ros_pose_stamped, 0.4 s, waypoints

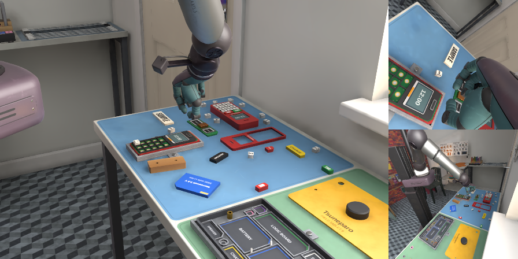R 507 -115 58, 9 -4 -99, 49 87 1, 9, tips 18 30 106, 18 64 108, 6 43 74, -10 40 66, -21 40 59. Base. Camera -260 -647 450, 76 51 -41, 56 -83 0
pose: {position: {x: 0.5074, y: -0.1152, z: 0.0581}, orientation: {x: 0.254, y: 0.966, z: -0.009, w: 0.050}}
gripper: {position: 0.0088}
thumb: {thumb_x: 0.0178, thumb_y: 0.0298, thumb_z: 0.1064}
index: {index_x: 0.0178, index_y: 0.0638, index_z: 0.1082}
middle: {middle_x: 0.0065, middle_y: 0.0434, middle_z: 0.0743}
ring: {ring_x: -0.0095, ring_y: 0.0403, ring_z: 0.0655}
little: {little_x: -0.0209, little_y: 0.0395, little_z: 0.0591}
base: {forward: 0.0000, left: 0.0000, turn_left: 0.000}

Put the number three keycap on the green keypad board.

pose: {position: {x: 0.6564, y: -0.2044, z: 0.0578}, orientation: {x: 0.211, y: 0.972, z: -0.023, w: 0.103}}
gripper: {position: 0.0089}
thumb: {thumb_x: 0.0178, thumb_y: 0.0296, thumb_z: 0.1064}
middle: {middle_x: 0.0065, middle_y: 0.0435, middle_z: 0.0745}
little: {little_x: -0.0216, little_y: 0.0396, little_z: 0.0586}
base: {forward: -0.0002, left: -0.0001, turn_left: 0.000}
